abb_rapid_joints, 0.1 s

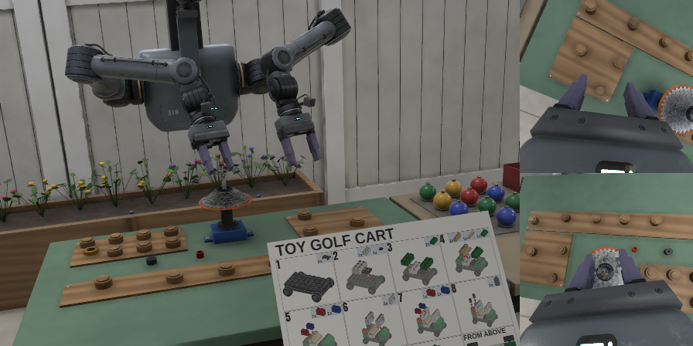R joints 111 16 -104 97 -64 -18 -24, 605 5 200, 63 16 -76, 25 -97 0, 45. L joints 128 38 -126 113 -66 -6 -5, 557 246 182, 47 12 -88, 26 -97 0, 68. Torso joints 341. Base. Camera 1991 -170 581, -94 19 -28, 21 97 -6
T_ROB_R: MoveAbsJ [110.7,16.3,-103.8,97.2,-63.6,-18.2,-24.4], vmax, fine, tool0;
T_ROB_R: g_MoveTo 45.4;
T_ROB_L: MoveAbsJ [128.4,38.3,-126.1,112.7,-66.3,-5.8,-5.3], vmax, fine, tool0;
T_ROB_L: g_MoveTo 68.2;
Set_torso [340.6];
Set_base [0.0,0.0,0.0];

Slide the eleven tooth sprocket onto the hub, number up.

T_ROB_R: MoveAbsJ [109.7,15.4,-103.8,99.1,-64.0,-20.1,-21.9], vmax, fine, tool0;
T_ROB_R: g_MoveTo 35.5;
